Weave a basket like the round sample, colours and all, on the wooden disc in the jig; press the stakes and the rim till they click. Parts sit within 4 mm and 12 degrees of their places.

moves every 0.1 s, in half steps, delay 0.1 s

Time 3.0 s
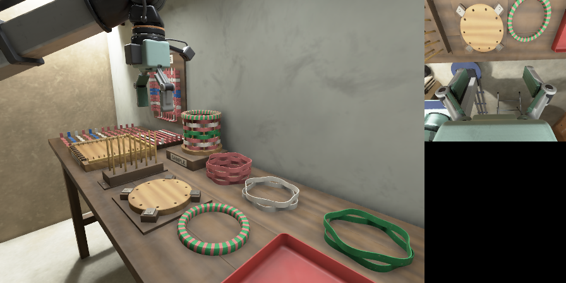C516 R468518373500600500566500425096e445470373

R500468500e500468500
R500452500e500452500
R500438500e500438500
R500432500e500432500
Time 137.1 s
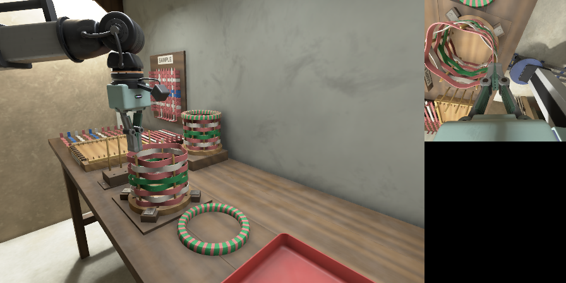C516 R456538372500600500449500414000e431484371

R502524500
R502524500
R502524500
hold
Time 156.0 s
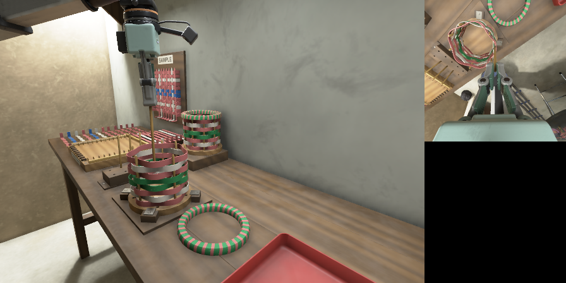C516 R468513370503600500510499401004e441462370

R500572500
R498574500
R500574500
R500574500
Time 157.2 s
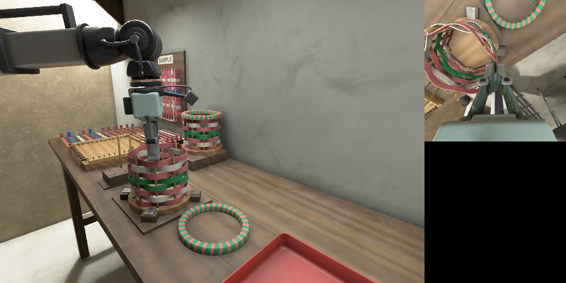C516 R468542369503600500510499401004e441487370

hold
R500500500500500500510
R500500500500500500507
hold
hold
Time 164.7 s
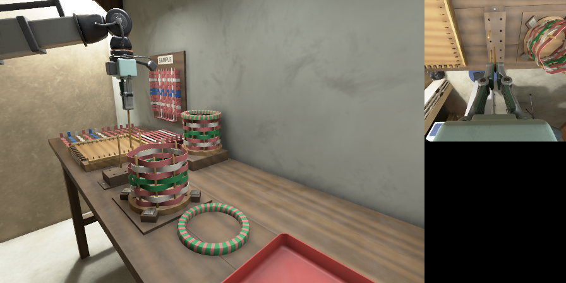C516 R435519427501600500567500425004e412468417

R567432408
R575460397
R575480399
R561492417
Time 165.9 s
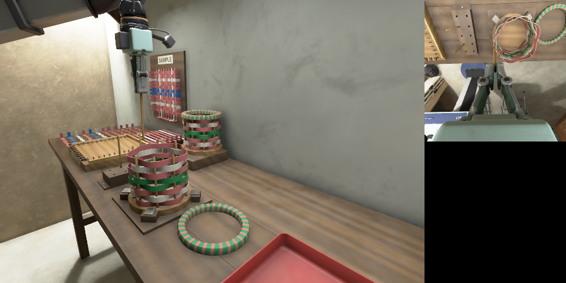C516 R454508401500600500567500425004e430458396

R502504500500500498500
R502508500501500496500
R502514500
R500520500501500496500
R500534500
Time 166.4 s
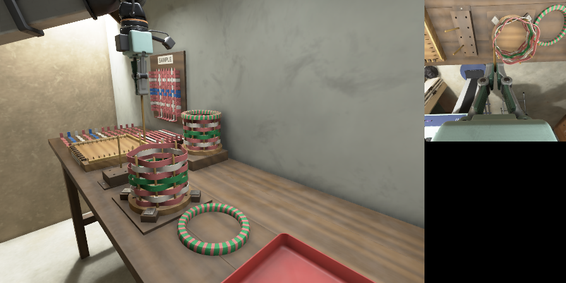C516 R454509401502600500567499425004e429458396

R500548500
R500562500
R500570500
R500572500
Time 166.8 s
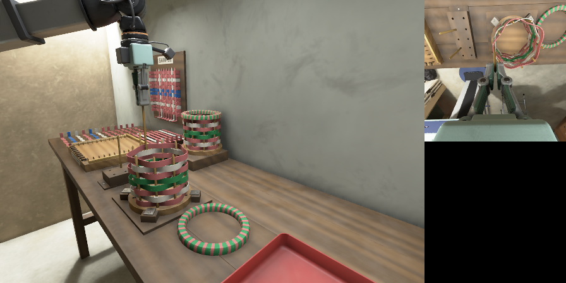C516 R454517401503600500567498425004e428464396

R500574500
R500574500
R500574500
R500570500
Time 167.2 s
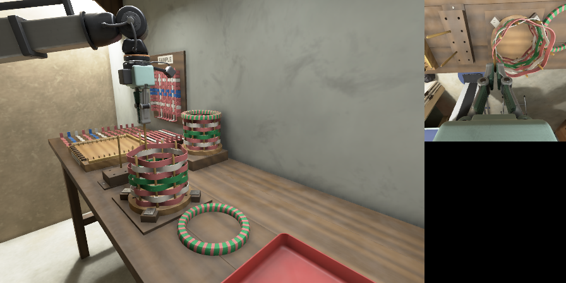C516 R454528401503600500567498425004e428475396

R500566500
R500556500
R500544500
R500526500
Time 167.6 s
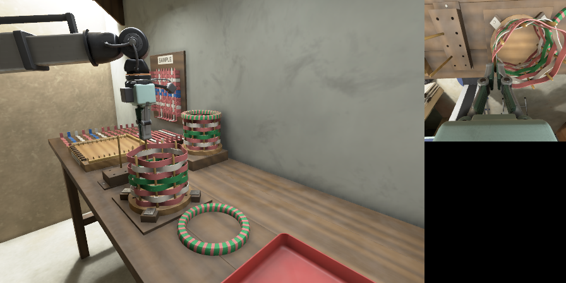C516 R454540401503600500567498425004e428484396

hold
hold
hold
R500500500498500500510
R500500500498500500507
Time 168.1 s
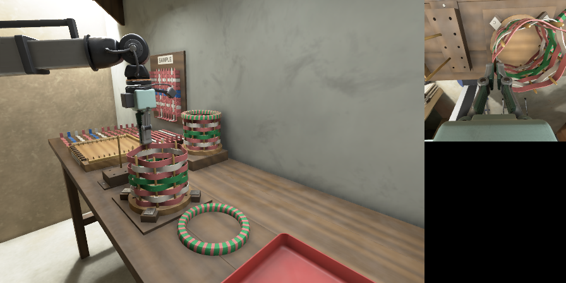C516 R454542401503600500567498425004e428487396

hold
R500500500500500500500
R500498500
R500484500501500504500
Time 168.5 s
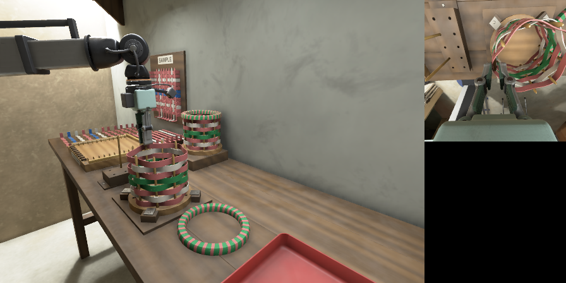C516 R454542401503600500567498425013e428487396

R500472500501500506500
R500472500
hold
R500494500500500502500
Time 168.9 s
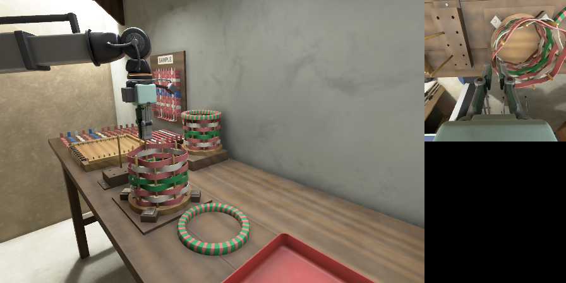C516 R454539401501600500567500425013e429484396

hold
hold
R500500500500500500487
hold
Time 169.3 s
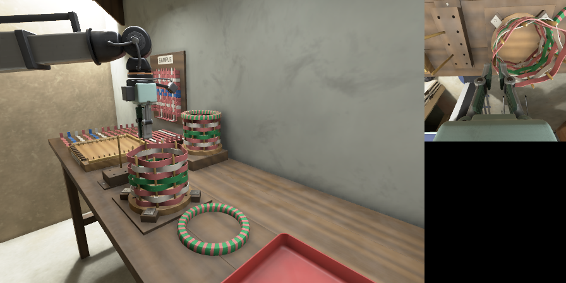C516 R454538401500600500567500425013e430484396

hold
hold
hold
R500508500
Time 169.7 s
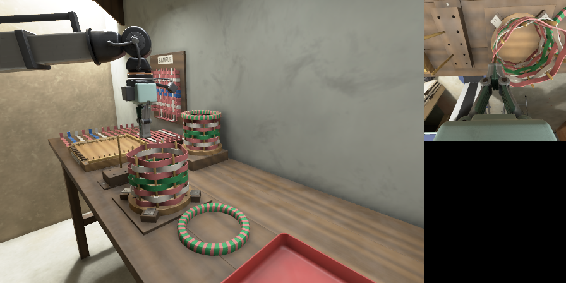C516 R454538401500600500567500425000e430484396

R500518500
R500524500
R500526500
R500524500
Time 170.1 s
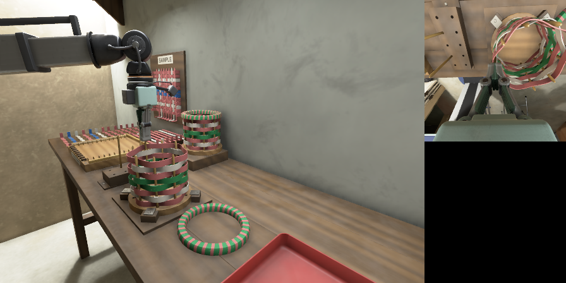C516 R454540401500600500567500425000e430485396

R502524500
R502524500
hold
hold
R502500500
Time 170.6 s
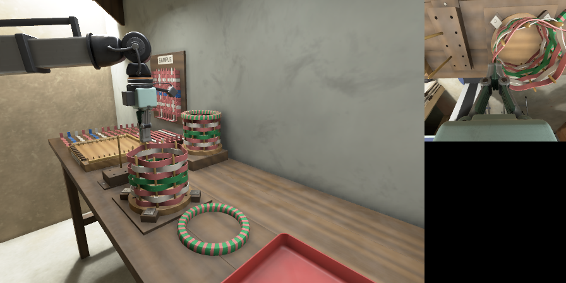C516 R454541401500600500567500425000e430486396

R502478502500500502514
R496474511500494500500
R488476524500486500500
R477488549500474500500
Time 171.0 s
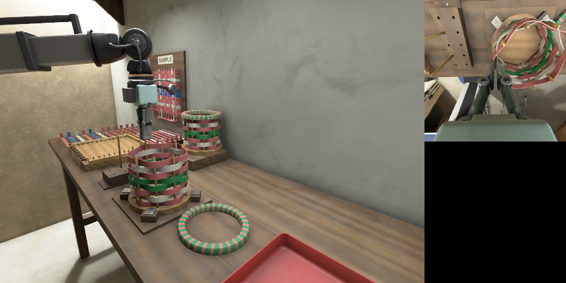C516 R454538402500600500568500426013e430484396

R471496570500464500500
R462498587500458500500
R460500590500454500500
R459500592500452500500
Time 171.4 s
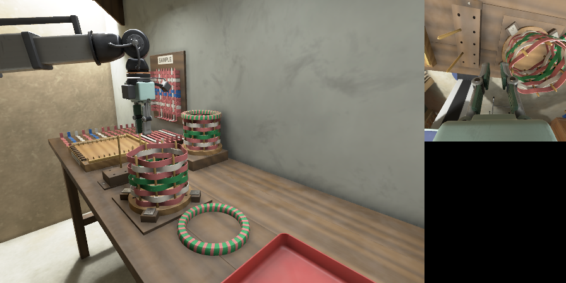C516 R449538413500600500581500441020e426483405

R459500594500452500500
R459500592500454500500
R463500585500456500500
R470500568500466500500
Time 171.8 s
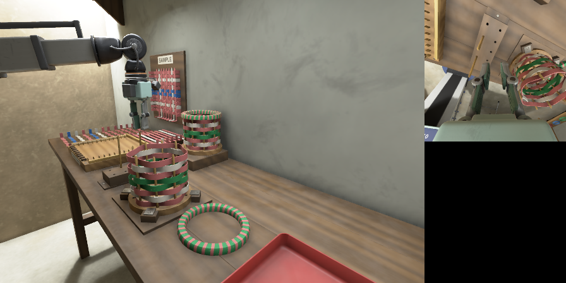C516 R442538428500600499594500465020e420483418

R479500547502474500500
R487500528
hold
hold
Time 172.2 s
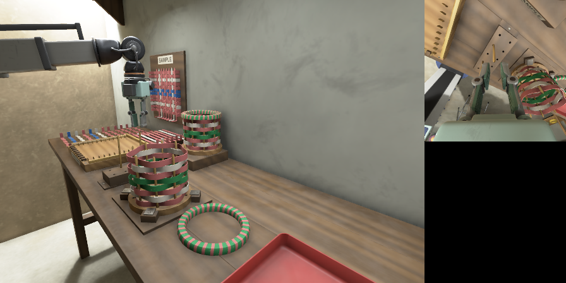C516 R439538436500600500598500478020e416483425

hold
hold
R500512500
R500522500
R502534500
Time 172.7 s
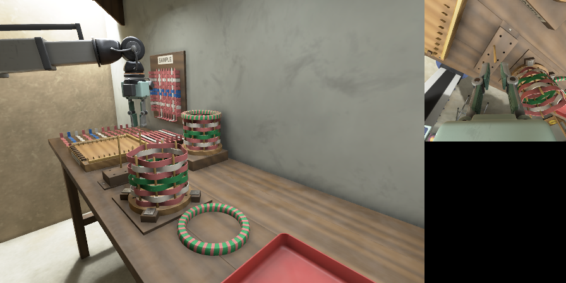C516 R439538436500600500598500479020e416484426

R502540500
R500536500
R500526500
R500514500
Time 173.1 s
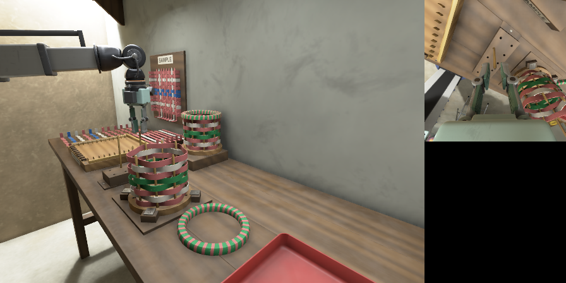C516 R439543436500600500598500478020e416489426

hold
hold
R500500500500500500480
hold
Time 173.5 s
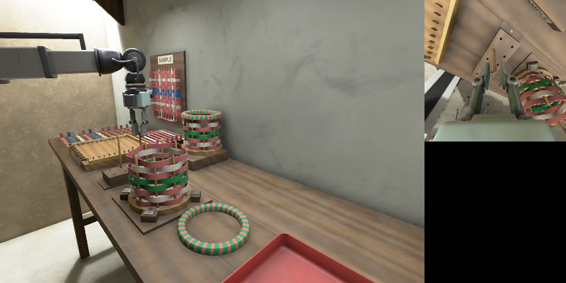C516 R439546436500600500598500478020e416490426

R500500500
hold
hold
hold
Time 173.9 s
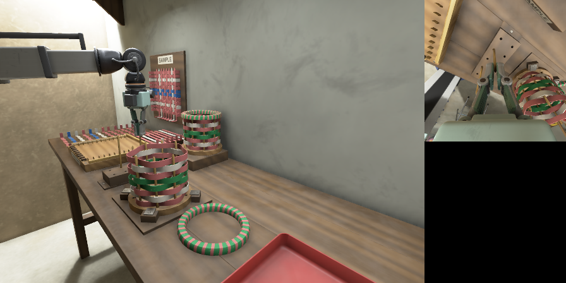C516 R439545436500600500598500478004e416490426

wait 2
R500484500
R500462498
R503426494
R508396491
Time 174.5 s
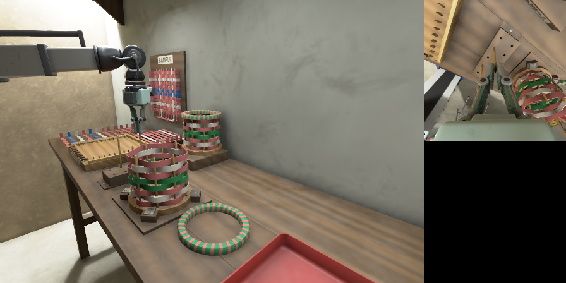C516 R439543436500600500598500478004e416488426

R513376486
R518370479
R528372466
R541382452
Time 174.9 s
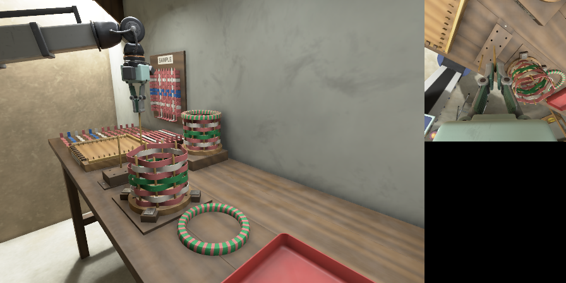C516 R441523434500600500598500478005e418473424

R557402433
R572428417
R582458403
R588478396
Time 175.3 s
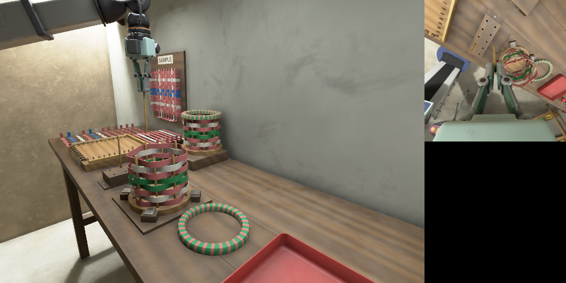C516 R450507423500600501598500478005e426458416

R590492394498500500500
R590498392
R590500392
R590500394
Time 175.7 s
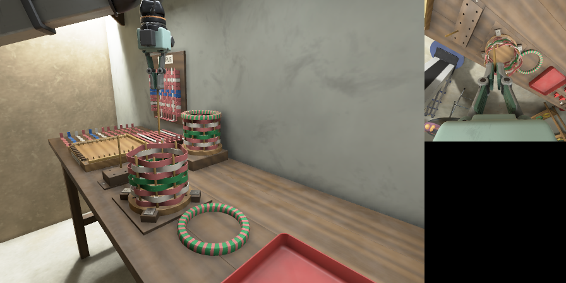C516 R463505408500600500598500478005e440455402

R587500398
R580500404
R565500422
R546502445
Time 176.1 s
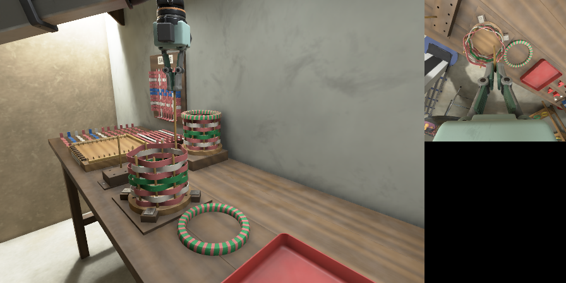C516 R479505389500600500598500478005e453455388

R526508468
R511516486
hold
R500510500
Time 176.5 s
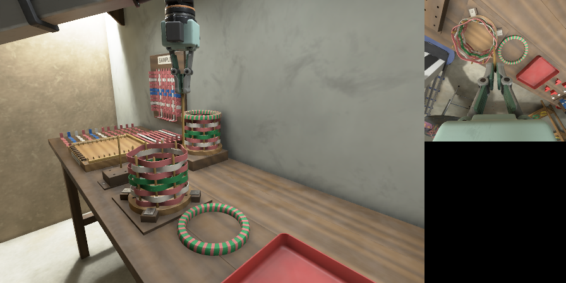C516 R483506384500600500598500479005e459456382

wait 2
R500500500
hold
R500502500
R500504500498500498500
R502510500499500496500
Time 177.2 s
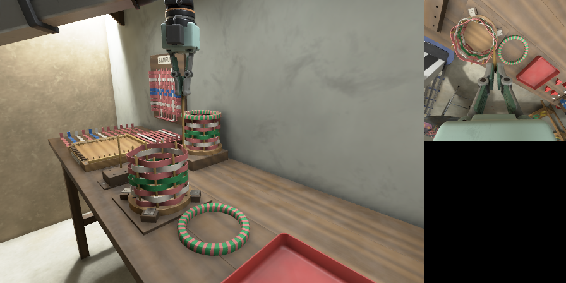C516 R483508384500600500598500478005e459457382

R500516500
R500528500
R500542498
R500556500
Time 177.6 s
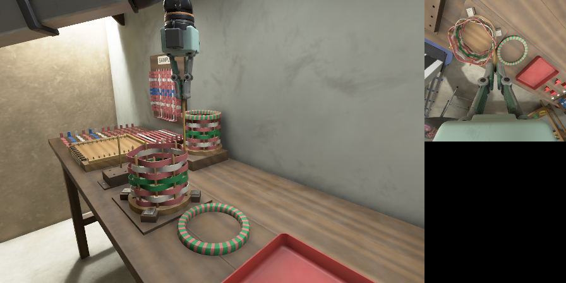C516 R483510384502600499598498478005e458459382

R500566500
R500570500
R500572500
R500574500
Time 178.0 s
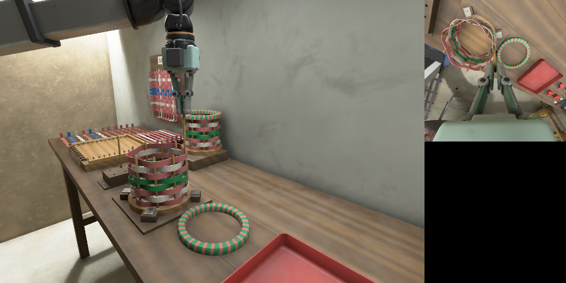C516 R483520384502600499598498478005e458467382

R500574500
R500574500
R500570500
R500562500
